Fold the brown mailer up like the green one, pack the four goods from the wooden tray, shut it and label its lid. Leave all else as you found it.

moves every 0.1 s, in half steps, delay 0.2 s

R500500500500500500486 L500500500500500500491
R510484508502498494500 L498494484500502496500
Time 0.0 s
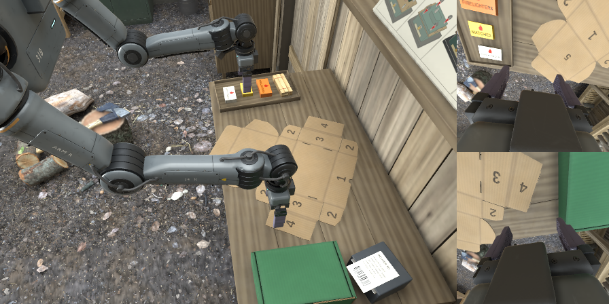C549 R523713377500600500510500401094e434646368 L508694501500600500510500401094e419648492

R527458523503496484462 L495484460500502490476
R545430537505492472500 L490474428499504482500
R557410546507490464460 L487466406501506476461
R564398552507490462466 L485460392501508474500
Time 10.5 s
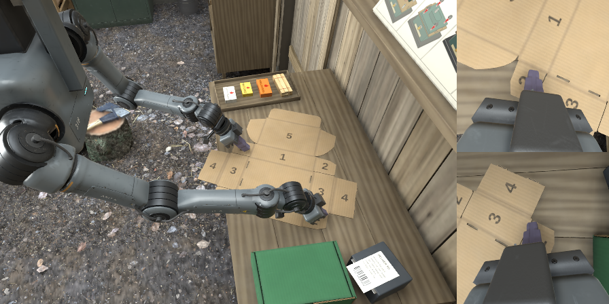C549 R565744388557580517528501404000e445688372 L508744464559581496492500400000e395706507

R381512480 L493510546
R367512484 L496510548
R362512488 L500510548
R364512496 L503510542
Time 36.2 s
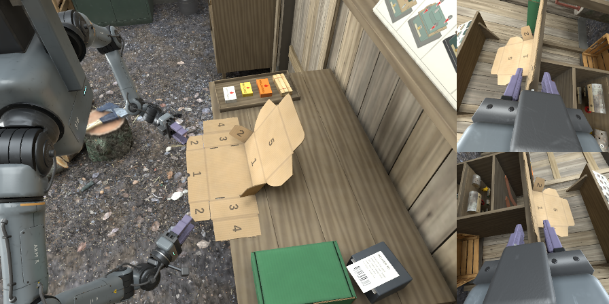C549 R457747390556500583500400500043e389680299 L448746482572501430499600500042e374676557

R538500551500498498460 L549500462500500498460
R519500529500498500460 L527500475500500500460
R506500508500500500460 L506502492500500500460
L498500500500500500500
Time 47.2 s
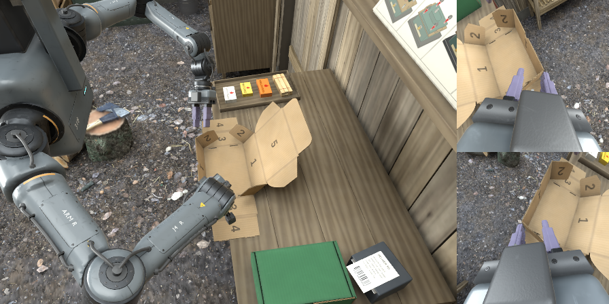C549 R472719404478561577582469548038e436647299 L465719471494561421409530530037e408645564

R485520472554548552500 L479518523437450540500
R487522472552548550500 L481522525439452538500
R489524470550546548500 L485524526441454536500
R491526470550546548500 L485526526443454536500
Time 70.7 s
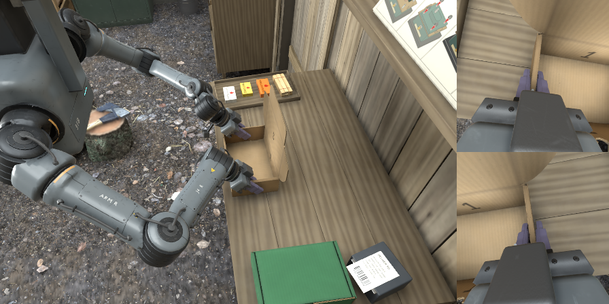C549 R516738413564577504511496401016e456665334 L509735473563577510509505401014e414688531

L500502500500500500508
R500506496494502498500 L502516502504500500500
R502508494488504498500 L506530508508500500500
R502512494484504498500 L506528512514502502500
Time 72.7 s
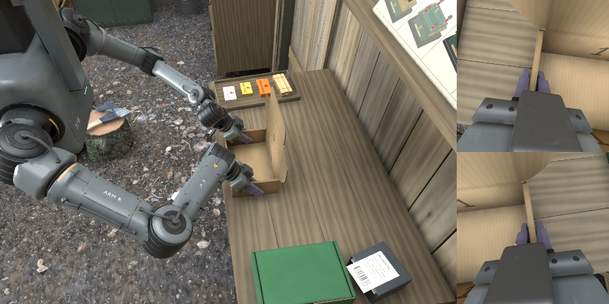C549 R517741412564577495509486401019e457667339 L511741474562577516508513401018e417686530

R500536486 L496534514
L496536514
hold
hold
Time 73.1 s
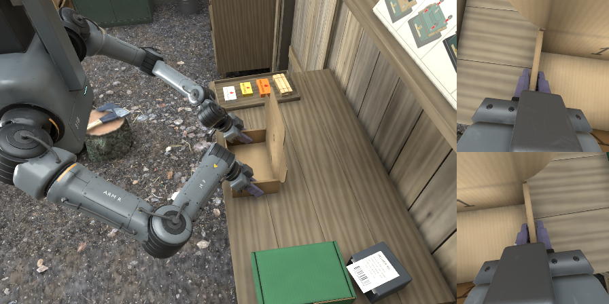C549 R517741412564577495509486401019e457668339 L511741474562577516508513401019e417686530

R500516496508500496510 L496516504492500496510e503486518
R498500502520500497507 L498498496482498495507e493492522
R500496504516500496500 L500496496486500492500
R500492502 L500492498
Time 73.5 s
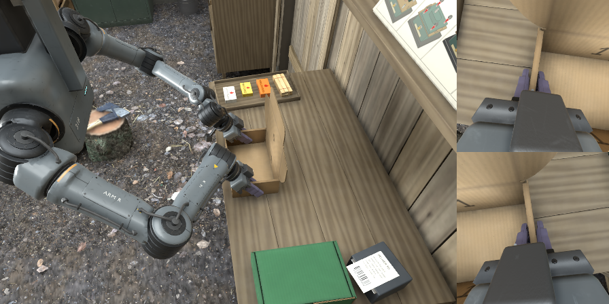C549 R516741412563578497509489401018e456668338 L511741473561578513509510401018e416687530

R498470502504498494500 L498468498498502494500
R492442504504498496500e502482486 L494440496
R482424505500500502500e504492502 L484422491500500502500
R472422505496500506500e507504526 L474420489502500506500
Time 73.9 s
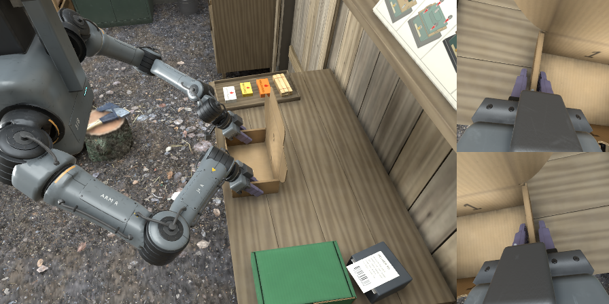C549 R516738413564577503508497400026e456666334 L510738473563577508509502400026e415687532

R470444503492500506500 L472444493506500508500
R474466509492500506500e529474539 L476472497508498508500
R478480507492500506500e551414536 L478482497508498508500
R480482501490502506500e555388536 L480482497508500508500
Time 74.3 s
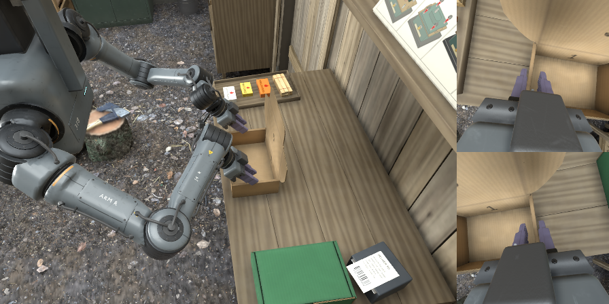C549 R511722413562579502509495401026e457665338 L506722471561579509508504400026e410697519

R486488492492502504500e535412531 L484490495506500506500
R492496496496502502500
L496502502
hold
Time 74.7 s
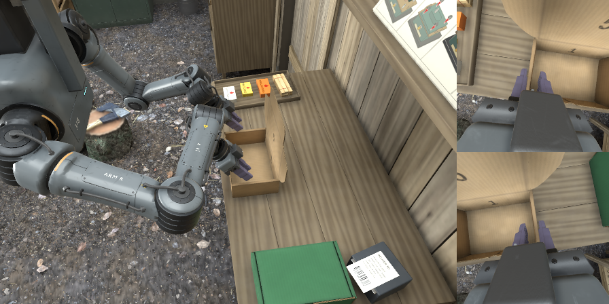C549 R507718414559581497509490401026e467646345 L502718470557581513508510401026e406704501

hold
hold
R500502500
R500504500
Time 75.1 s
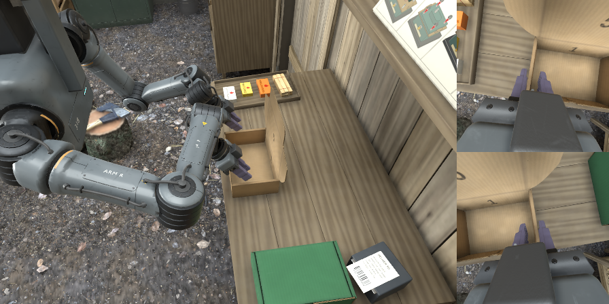C549 R506718414559581496509489401026e467646345 L501718470557581513509510401026e406705501

L500502498
R500502498
hold
hold
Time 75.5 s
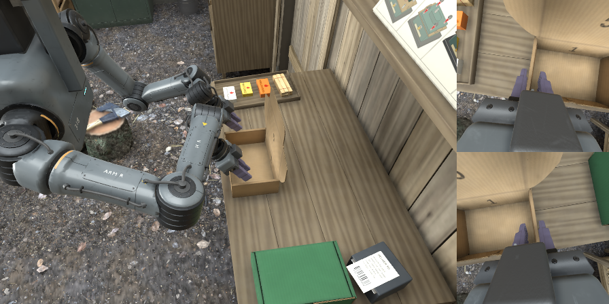C549 R506719414559581496509489401026e467646345 L501718470557581513509510401026e406704501

R500500500 L500498500
R500492500e500490502 L500490500e504490494
R500476500e500476502 L500478500e504474496
R500460500e500462502 L502462500e502464496
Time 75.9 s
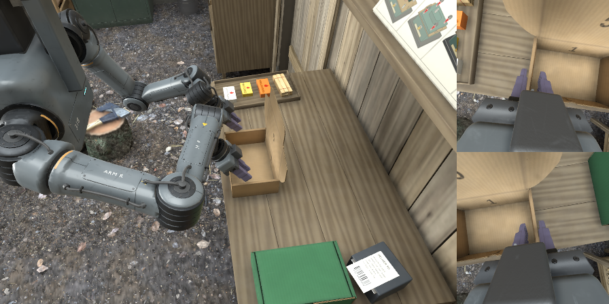C549 R506719414559581496509489401026e467646345 L501718470557581513509510401026e406704501

R500452502e502456502 L502452500e498464484
R500454500e500458502 L500452500e498464484
R500458498e500460500 L498458500e498462492
R500464500e500462500 L500462500e500460504
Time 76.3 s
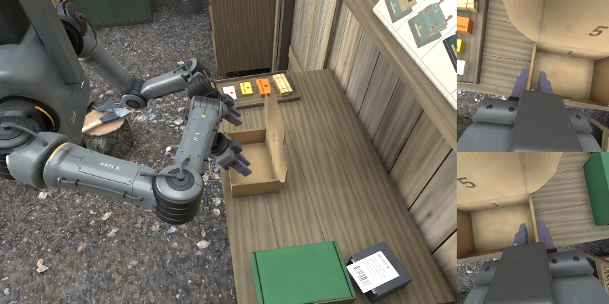C549 R506710414559581496509489401026e468638345 L501710470557581513509510401026e406698498

R500464502e500464502 L500464500e500460506
R500462500e500462500 L500462500e500460502
R500464500e500462500 L500464500e500458506
R500476500e498468500 L500476500e503456524
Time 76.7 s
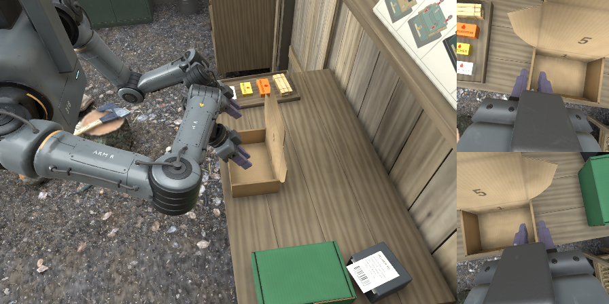C549 R506702414559581496509489401026e467630345 L501701470557581513509510401026e406690497

R500490500 L500490502e503474520
Le500494506
hold
hold
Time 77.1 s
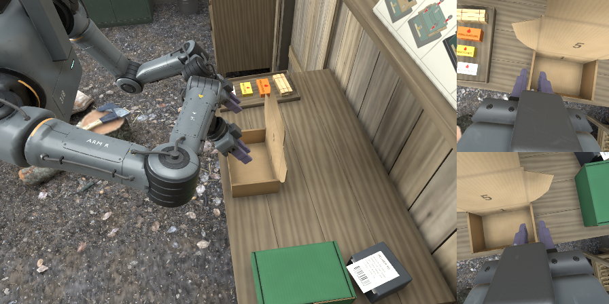C549 R506696414559581496509489401026e467623345 L501696470557581513509510401026e407681501

hold
L500500500 B500500499
B499502493
B498505482
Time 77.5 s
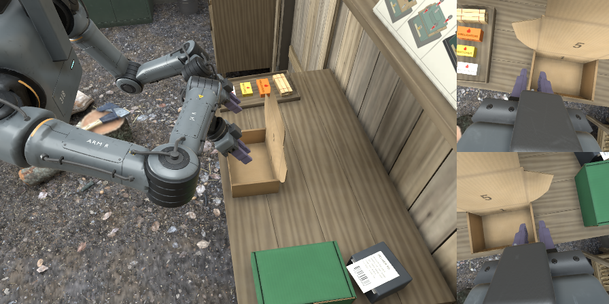C549 R506696414559581496509489401026e467623345 L501696470557581513509510401026e406682500

B497508469
B496511458
B496514448
B495516439
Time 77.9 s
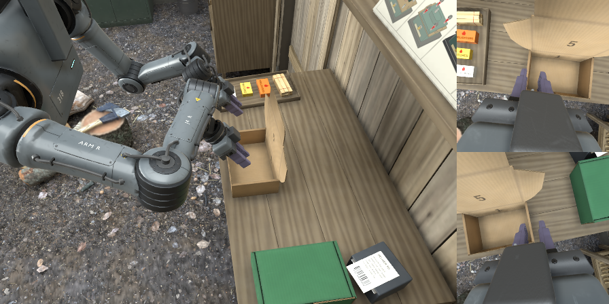C549 R505696408558581493503489401026e462623342 L502696465557581510504510401026e409682500

B494518432
B494520428
B494521425
B494520424
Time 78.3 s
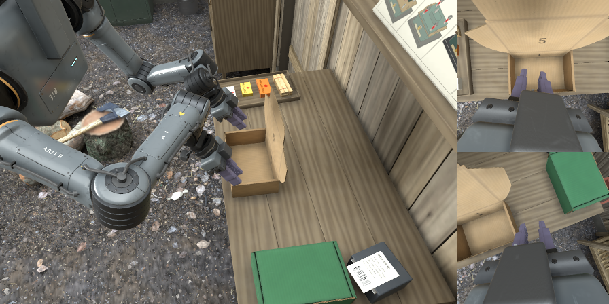C549 R497696391556581483486489402026e443623334 L505696447558581500486510402026e420682499

B494520425
B494519429
B495518434
B495516441
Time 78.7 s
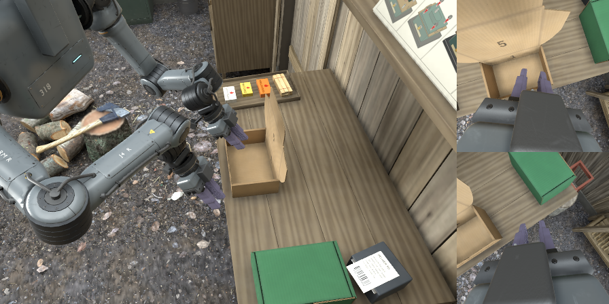C549 R482696372551581471464489408026e417623328 L503696424557581487464510407026e432682494

B496513449
B497510459
B497508471
B498505483
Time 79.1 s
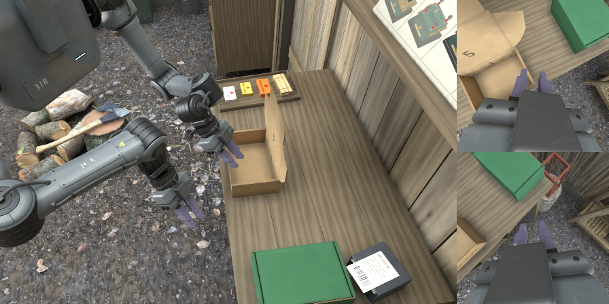C549 R468696359545581462447489416026e396623328 L498696407553581477447510416026e441682489

hold
hold
hold
hold
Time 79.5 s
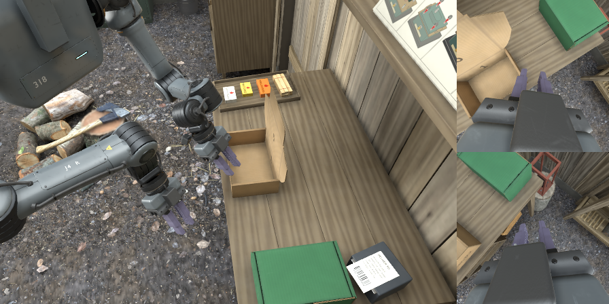C549 R463696356542581459442489419026e389623329 L496696402552581473442510419026e444682487

L502508538500490503540
L505516577500478508540
L504522599499472511540
L506522605499468511540
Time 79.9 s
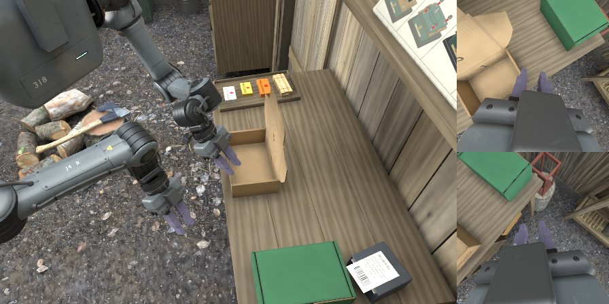C549 R463696356542581459442489419026e389623329 L496696405552582475445510417026e442683488

L510520610498466510540e434516525
L512522617498464510500e435512524
L513524624497460511500e439508523
L517524628497456511500e447506519
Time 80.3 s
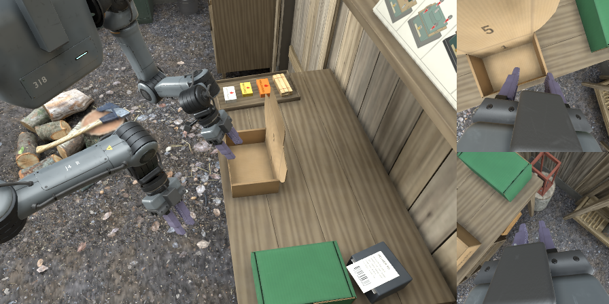C549 R463696356542581459442489419026e389623329 L498702431549586487468504405068e422688495

L521524630497454511500e455504513
L523524633495452510500e466502507
L528522632494448508500
L533520632494444508500
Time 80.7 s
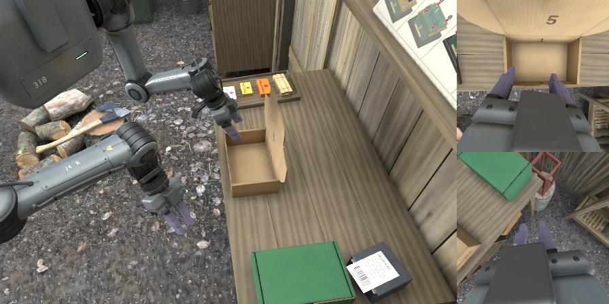C549 R463696356542581459442489419026e389623329 L501706456544590498496500400072e413689497

L539520632494442508500
L545518627493440507500
L552518623493438504500e550498519
L560516619493436504500e562494530
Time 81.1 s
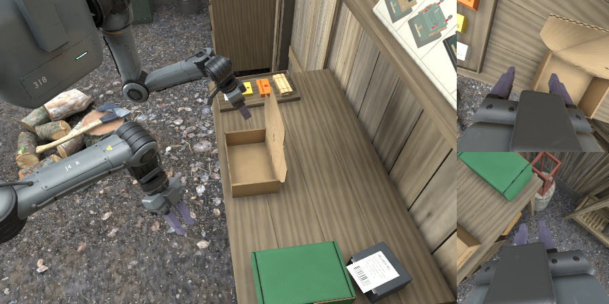C549 R463696356542581459442489419026e389623329 L508711485536593510536496407072e411689498

L567514612491434502500e573490542
L573514607491434502500
L579514601493434504500
L582512596496436504500
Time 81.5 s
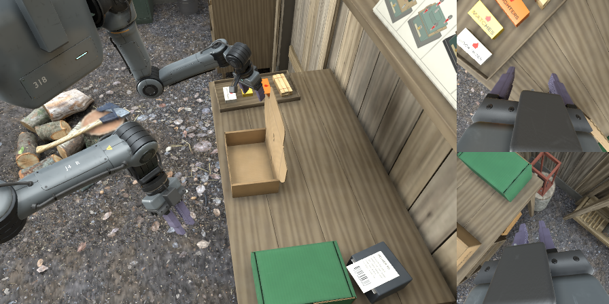C549 R463696356542581459442489419026e389623329 L520716511525595519576493435072e424688503

L581512589496440504500
L580512582496444504500
L574512573496450504500
L569512564497458506500
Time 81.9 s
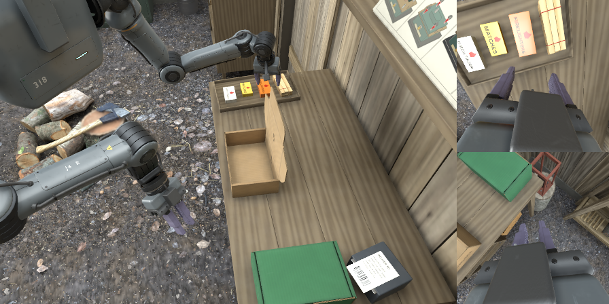C549 R463696356542581459442489419026e389623329 L536719533511597523597494478072e443681515

L558512555497464506500
L549508548498470504500
L528504528500482503500
hold
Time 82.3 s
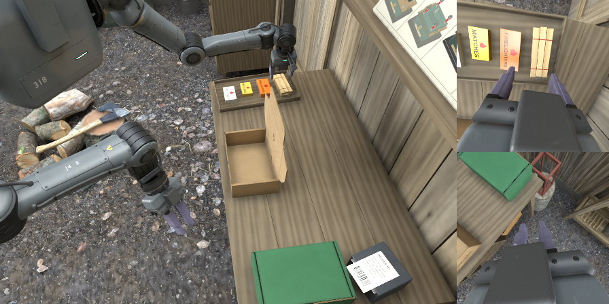C549 R463696356542581459442489419026e389623329 L551722547499598521599499511072e463667522

hold
hold
hold
hold
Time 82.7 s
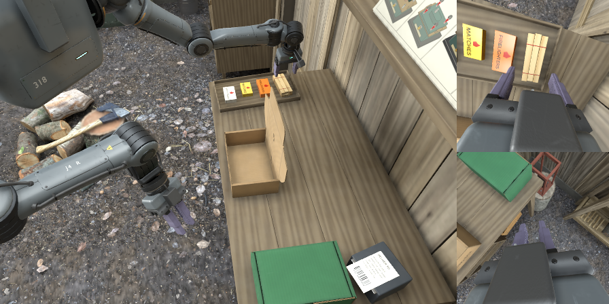C549 R463696356542581459442489419026e389623329 L554723551496598521598500519072e468662523

L501498501
hold
hold
hold
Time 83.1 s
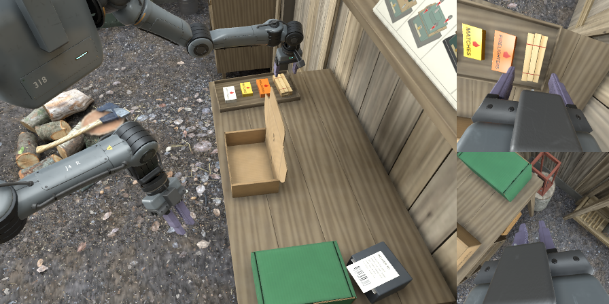C549 R463696356542581459442489419026e389623329 L554723551496598521598500519072e468662523

L496528517500500500497
L496554534
L496564531
L501564516499500499497
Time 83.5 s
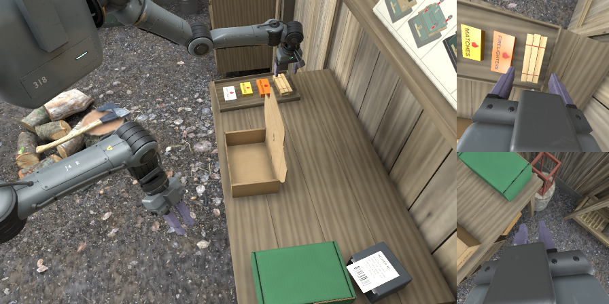C549 R463696356542581459442489419026e389623329 L554725552496598521598500519072e469661524

L501564504e530464497
L500554503501500499497
L501530504
L501510501500500500497
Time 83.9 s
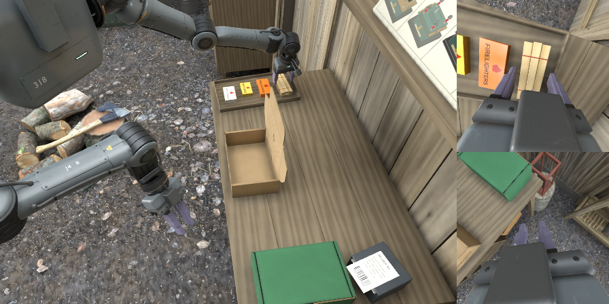C549 R463696356542581459442489419026e389623329 L554739556496598520598500519066e474655525

hold
L500500500500500500497
hold
L499500499500500500497
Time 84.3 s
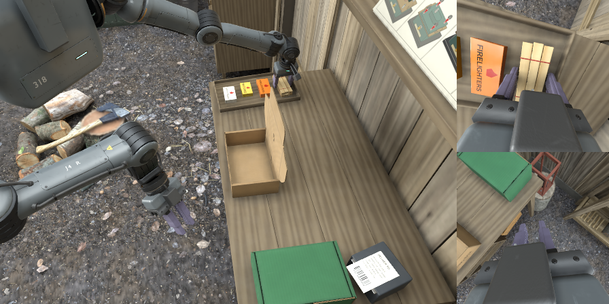C549 R463696356542581459442489419026e389623329 L554743557496598520598500520060e478650523

hold
L500500500500500500497
hold
L500500500500500500497
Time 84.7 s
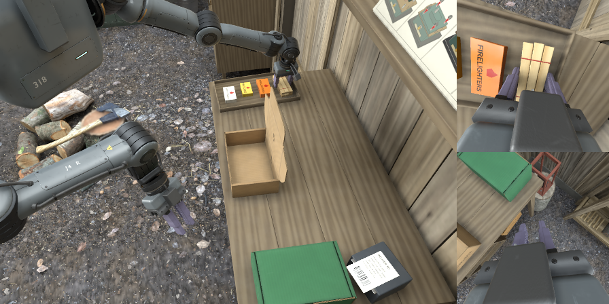C549 R463696356542581459442489419026e389623329 L554743557496598521598500519054e477651524

hold
L500498500
L501484499
L501464499
L500442500
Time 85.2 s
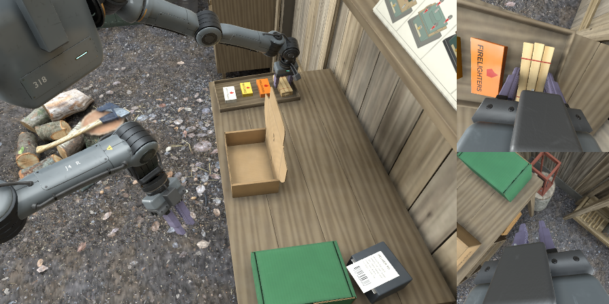C549 R463696356542581459442489419026e389623329 L554743557496598521598500519053e477651524

L496428496500502500500
L474448472499512499500e443558503
L447478445499524496500e420580486
L428494430499530496500
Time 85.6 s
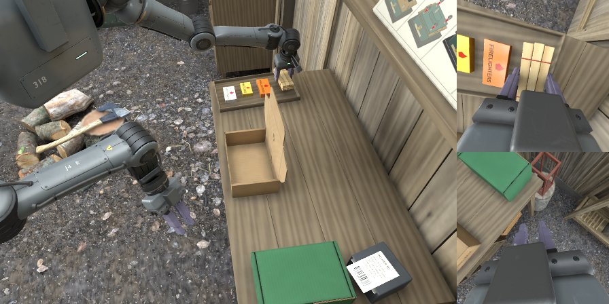C549 R463696356542581459442489419026e389623329 L554731556496598521598500519053e470659526

L422490420499534496500
L419486414500538494500
L414484411500542494500
L414484408502546496500
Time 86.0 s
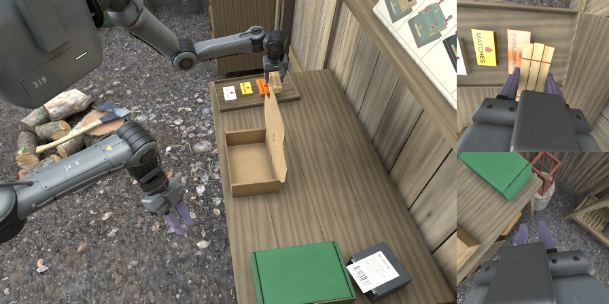C549 R463696356542581459442489419026e389623329 L540727542505598520600496498053e450676520

L419482408502546496500
L425482403502548496500
L431482398502552496500e425514433
L441484391503552497500e436508439
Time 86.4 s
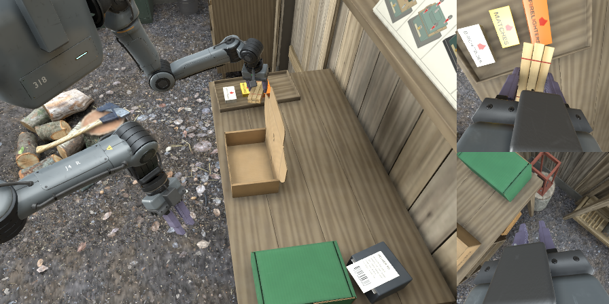C549 R463696356542581459442489419026e389623329 L521723523516597519594491466053e429687506

L454486385503552497500e450504454
L466492379503552500500
L479496373503550503500
L491502371503548503500
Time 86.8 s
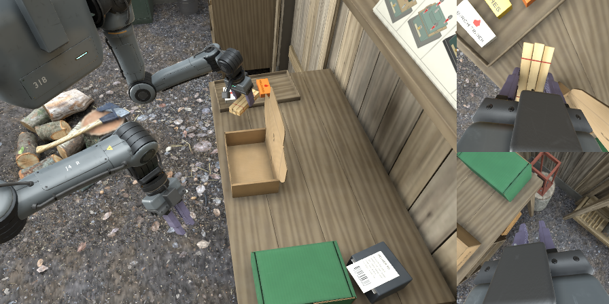C549 R463696356542581459442489419026e389623329 L508719501525596514574491433053e414689494

L500506373501544504500
L507510380503538506500e539496478
L514510385503534506500e549494477
L516512393503530506500e552492480
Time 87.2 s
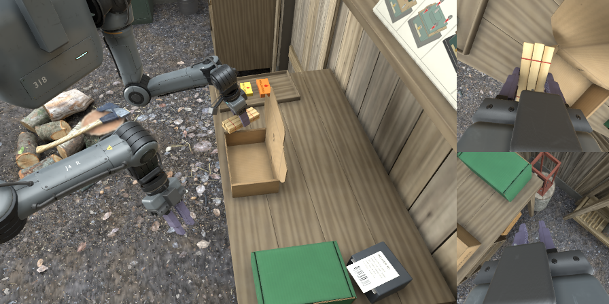C549 R463696356542581459442489419026e389623329 L505719474527596507546494411053e414689491

L516514404501526504500e552490480
L515512413501522504500e552488480
L516510423501520504500
L517510430501518504500
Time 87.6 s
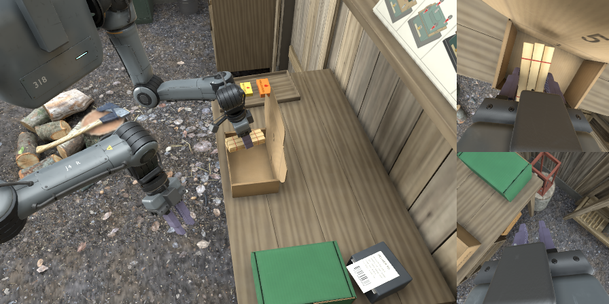C549 R463696356542581459442489419026e389623329 L508722451524597504525498403053e425687487

L516510437501516504500
L512508451500512503500
L507504475
hold
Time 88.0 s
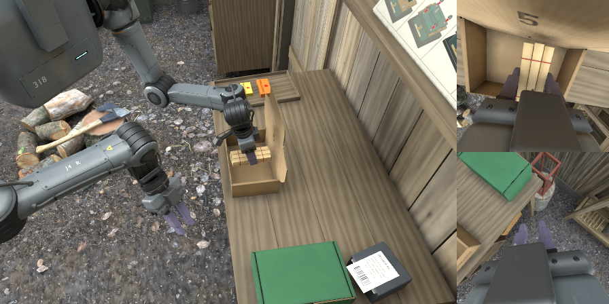C549 R463696356542581459442489419026e389623329 L512724435521598503511500401053e436684483

L499500501500500500500
L499500499
hold
L501510501
